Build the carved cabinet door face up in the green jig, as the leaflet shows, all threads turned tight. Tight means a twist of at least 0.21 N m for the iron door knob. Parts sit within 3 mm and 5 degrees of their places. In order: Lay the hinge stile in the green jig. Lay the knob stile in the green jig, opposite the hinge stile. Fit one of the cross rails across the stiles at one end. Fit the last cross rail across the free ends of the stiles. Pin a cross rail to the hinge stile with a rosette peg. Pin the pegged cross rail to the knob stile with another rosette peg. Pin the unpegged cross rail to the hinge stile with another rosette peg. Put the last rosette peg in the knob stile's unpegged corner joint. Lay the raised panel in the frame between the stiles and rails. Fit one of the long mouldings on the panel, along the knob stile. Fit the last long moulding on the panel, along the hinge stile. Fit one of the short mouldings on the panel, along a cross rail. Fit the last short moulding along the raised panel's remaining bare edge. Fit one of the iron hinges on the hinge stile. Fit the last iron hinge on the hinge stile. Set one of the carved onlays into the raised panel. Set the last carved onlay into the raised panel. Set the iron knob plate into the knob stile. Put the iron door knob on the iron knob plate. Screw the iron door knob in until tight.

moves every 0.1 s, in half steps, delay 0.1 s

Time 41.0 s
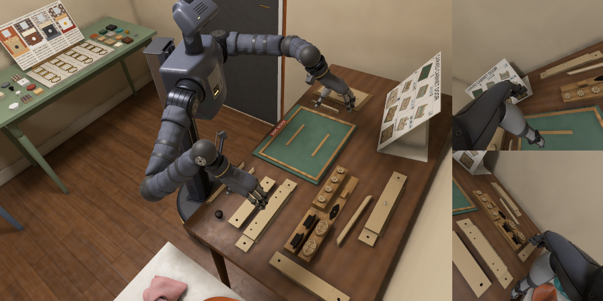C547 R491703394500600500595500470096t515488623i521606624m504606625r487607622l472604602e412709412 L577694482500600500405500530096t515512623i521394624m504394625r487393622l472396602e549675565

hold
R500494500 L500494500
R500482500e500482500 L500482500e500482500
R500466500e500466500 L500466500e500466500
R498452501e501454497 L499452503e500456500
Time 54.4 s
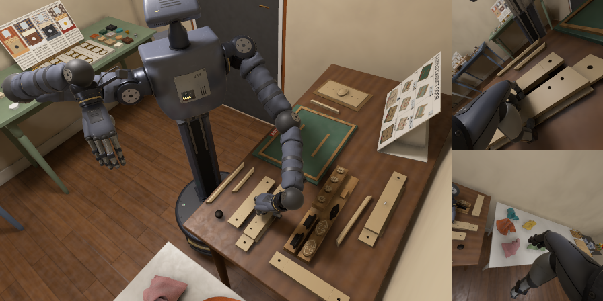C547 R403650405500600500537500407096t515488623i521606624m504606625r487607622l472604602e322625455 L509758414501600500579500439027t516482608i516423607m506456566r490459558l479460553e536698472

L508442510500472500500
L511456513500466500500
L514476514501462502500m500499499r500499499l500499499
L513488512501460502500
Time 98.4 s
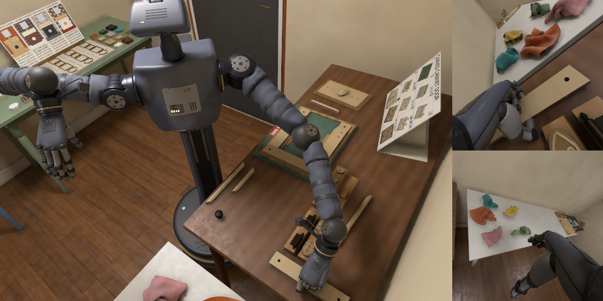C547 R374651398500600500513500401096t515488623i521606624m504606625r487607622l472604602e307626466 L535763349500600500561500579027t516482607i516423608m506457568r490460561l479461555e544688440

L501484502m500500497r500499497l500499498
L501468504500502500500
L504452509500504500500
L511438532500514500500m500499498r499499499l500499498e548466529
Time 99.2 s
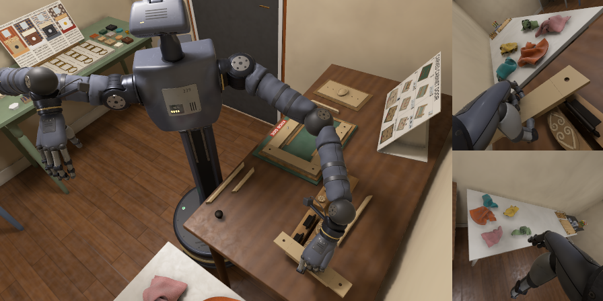C547 R374651398500600500513500401096t515488623i521606624m504606625r487607622l472604602e307625466 L539747361501600500576499565027t516482607i516423608m506456563r490459557l478459551e559680452

L531492584501542502500
L529492585501542502500
L529490585501540502500
L529492585500540500500
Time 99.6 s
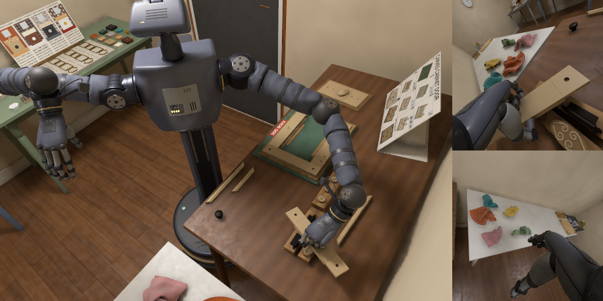C547 R374651398500600500513500401096t515488623i521606624m504606625r487607622l472604602e307626466 L546745379500600499592500540028t516482607i516423608m506455563r490458556l478459551e566678463

L529492579502538499500
L523494564503530501500
L515496544501520502500
L509498522501512502500
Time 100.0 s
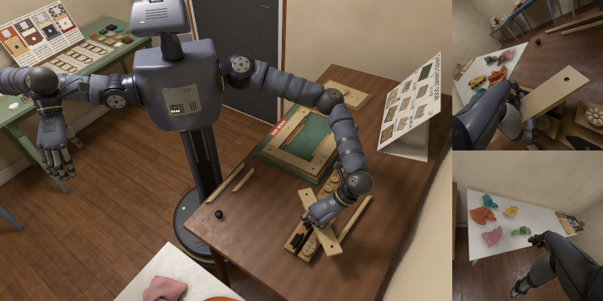C547 R374651398500600500513500401096t515488623i521606624m504606625r487607622l472604602e307626466 L551744394500600499599500517028t516482607i516423608m506455563r490458556l478459551e569676470

L503500507
hold
hold
B498500504
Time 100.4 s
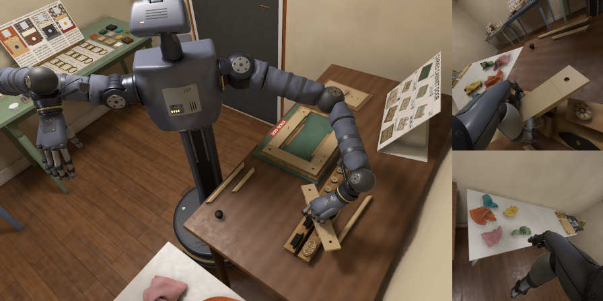C547 R374651398500600500513500401096t515488623i521606624m504606625r487607622l472604602e307626466 L552744396500600500599500513028t516482607i516423608m506455563r490458556l478459551e569677471

B494500514
B487500530
L502498506 B481499545
R505496507 B476499558
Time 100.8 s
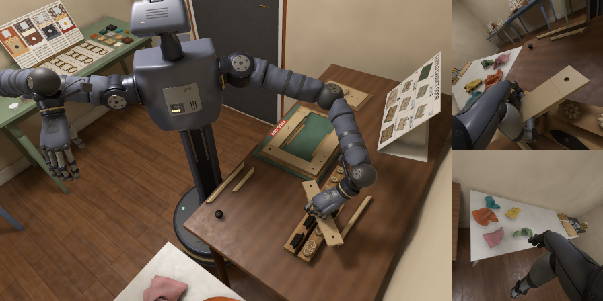C547 R380651397500600501519501402096t515488623i521606624m504606625r487607622l472604602e310626461 L557744406500600500598500519028t516482607i516423608m506455563r490458556l478459551e571677486

L503498507 B472498565
L501498504 B469498570
B469498571
B470498568
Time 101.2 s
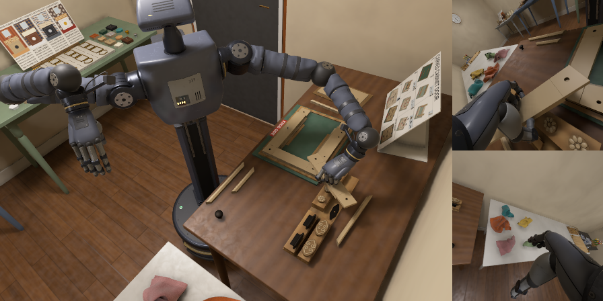C547 R401650401499600500538500407096t515488623i521606624m504606625r487607622l472604602e319625449 L573744445500600500592500538028t516482607i516423608m506455563r490458556l478459551e569677527

B473498562
B478499551
B484499538
L498500494502500499500 B490500523
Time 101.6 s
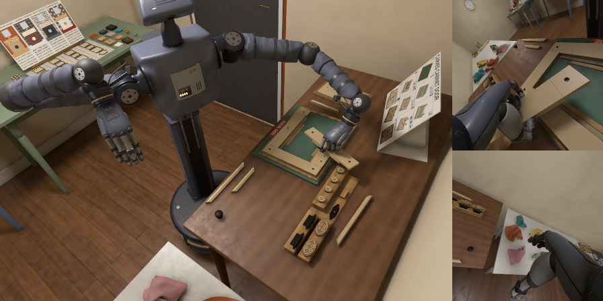C547 R417650408499600500553500415096t515488623i521606624m504606625r487607622l472604602e328625441 L579744480500600499585501553028t516482607i516423608m506455563r490458556l478459551e563677557

R498504494 L497500493 B496500512
R496502495 L499498492 B499500514
R499502496 B500500530
L501500504 B500500548
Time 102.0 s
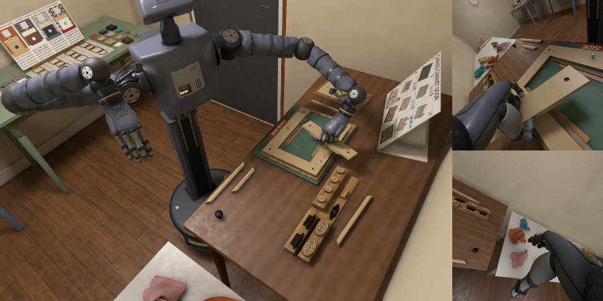C547 R421651408500600500557500418096t515488623i521606624m504606625r487607622l472604602e332626437 L580744488500600500582500557028t516482607i516423608m506455563r490458556l478459551e561677564

Le501492504 B501500560
R506498504 L503502507 B500500566
R503498501 B500500566
B500500559
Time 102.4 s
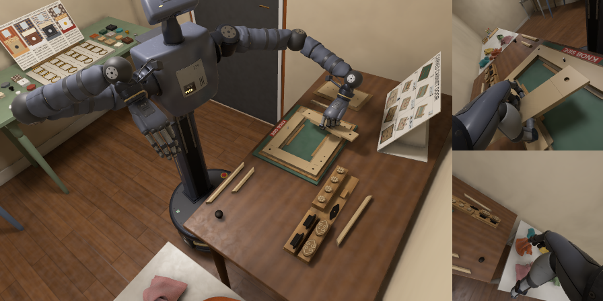C547 R444651409499600500571500429096t515488623i521606624m504606625r487607622l472604602e351625421 L586744517500600500570500571028t516482607i516423608m506455563r490458556l478459551e553676589

L497496499 B500500547
B500500532
R497500499 L499498496
R495500498
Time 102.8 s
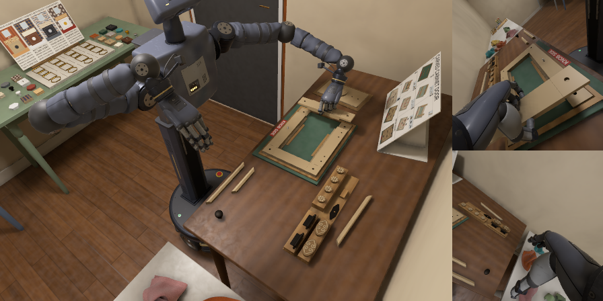C547 R459650413499600500579500439096t515488623i521606624m504606625r487607622l472604602e363625414 L586744537500600500561500579028t516482607i516423608m506455563r490458556l478459551e546676602

hold
hold
hold
hold
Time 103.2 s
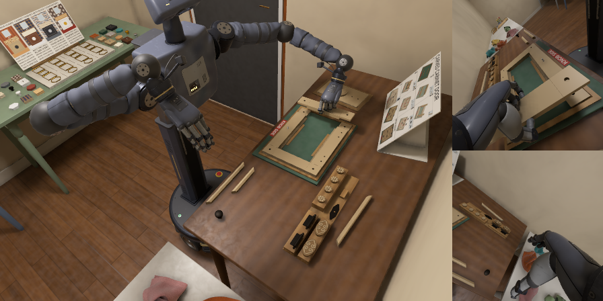C547 R458651412500600500579500439096t515488623i521606624m504606625r487607622l472604602e363626414 L586744536500600500561500579028t516482607i516423608m506455563r490458556l478459551e547676601

L500500500
hold
L499498498
hold
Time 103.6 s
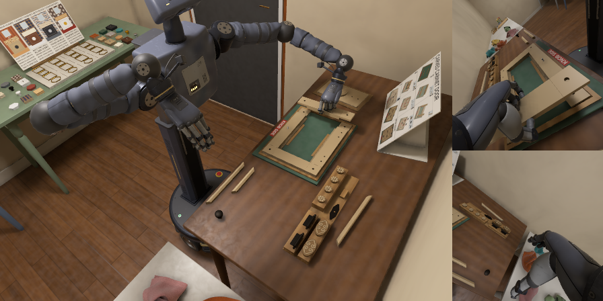C547 R458650412500600500579500438096t515488623i521606624m504606625r487607622l472604602e363626414 L586744536500600500561500579028t516482607i516423608m506455563r490458556l478459551e547676601

R500500500
L500504500
L500512500
L498524501
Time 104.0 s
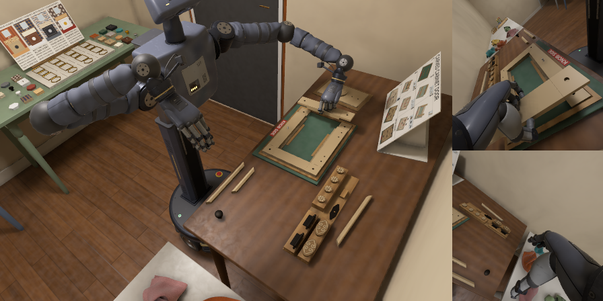C547 R458651412500600500579500438096t515488623i521606624m504606625r487607622l472604602e363626414 L586745536500600500561500579028t516482607i516423608m506455563r490458556l478459551e547676601

L500534500
L500536500
L501528502
L501516502502500499500
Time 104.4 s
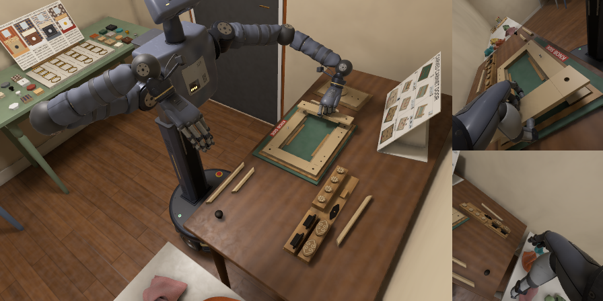C547 R459651412500600500579500438096t515488623i521606624m504606625r487607622l472604602e363626414 L586752536500600500561500579028t516482607i516423608m506455563r490458556l478459551e547679599

hold
hold
hold
L500500500
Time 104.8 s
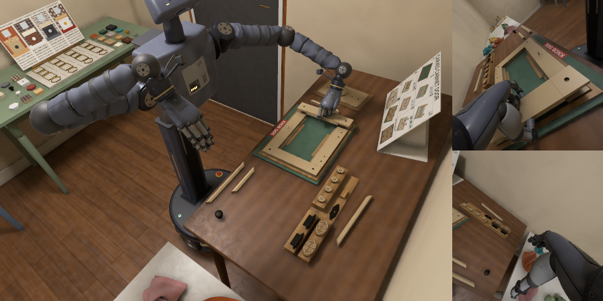C547 R458651412500600500579500438096t515488623i521606624m504606625r487607622l472604602e363626414 L587753536500600501561499579028t516482607i516423608m506455563r490458556l478459551e547680599

L500504500
L500506500500502500500
L501506502
L501508502
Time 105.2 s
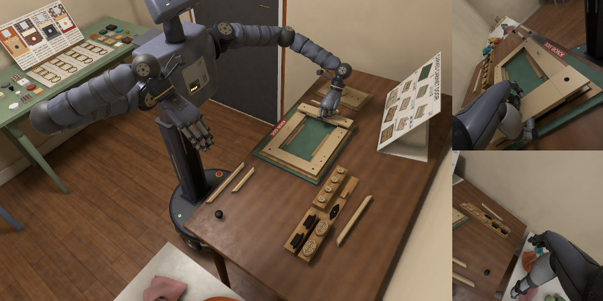C547 R459651412500600500579500438096t515488623i521606624m504606625r487607622l472604602e363626414 L587754536500600501562499578028t516482607i516423608m506455563r490458556l478459551e547680598

L498508501
L500510500
L500510500
L499510498
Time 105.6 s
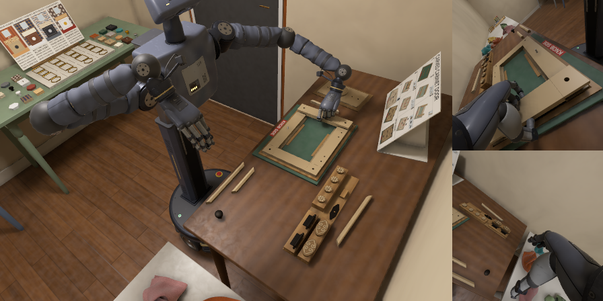C547 R458651412500600500579500438096t515488623i521606624m504606625r487607622l472604602e363626414 L587757537500600501562499578028t516482607i516423608m506455563r490458556l478459551e547681597

hold
L497504499
L497504499
L499508498
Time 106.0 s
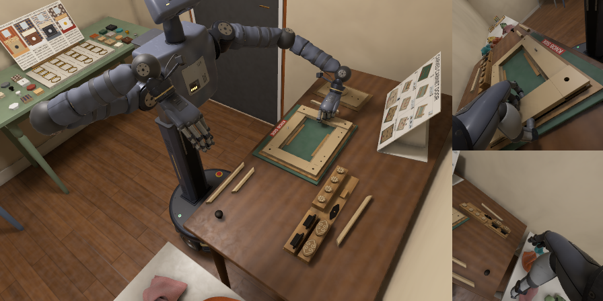C547 R458651412500600500579500438096t515488623i521606624m504606625r487607622l472604602e363626414 L586758536500600501562499579028t517482607i516423608m506455563r490458556l478459551e547682597

L500510500
L500508500
hold
L498502501
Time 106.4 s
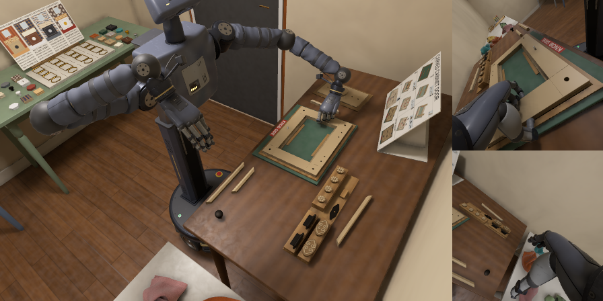C547 R458651412500600500579500438096t515488623i521606624m504606625r487607622l472604602e363626414 L586759536500600501562499579028t517482607i516423608m506455563r490458556l478459551e547683596

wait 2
Lt501489497i502513496r500499500
L500500500t500497499i500504499r500499500
L500496500t500501500i500499500r500501500
L500492500t499502501i499498502r500501500
L500478500t499503502i499497503
L498464494500498500500t500496498i500503499m500502512r500501510l501502509
